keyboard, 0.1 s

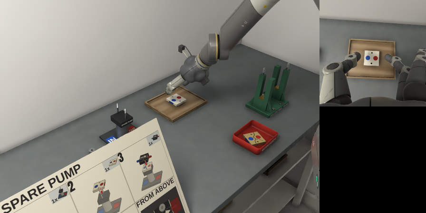R 92 716 1167, -40 81 42, 72 0 69, 68, tips 0 -47 176, 30 122 159, 0 45 178, -30 125 157. Base. Camera 803, 2 57 82, 100 -3 0

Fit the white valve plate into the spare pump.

> f5
